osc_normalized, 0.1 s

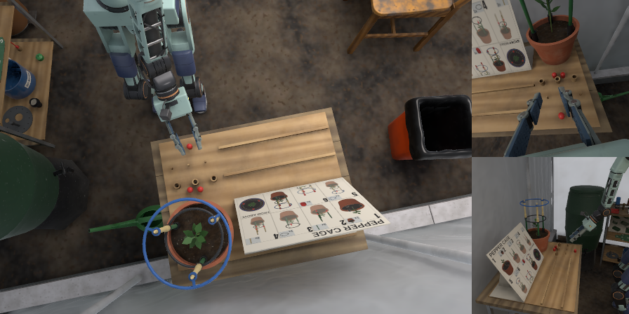R 483 186 138, 65 21 -73, 30 -95 0, 43. Base. Camera 688 327 1097, -17 0 -99, 3 100 0

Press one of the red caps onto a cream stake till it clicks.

[-0.062, -0.038, -0.101, 0.001, 0.001, 0.030, 0.38, 0.000, 0.000, 0.000]
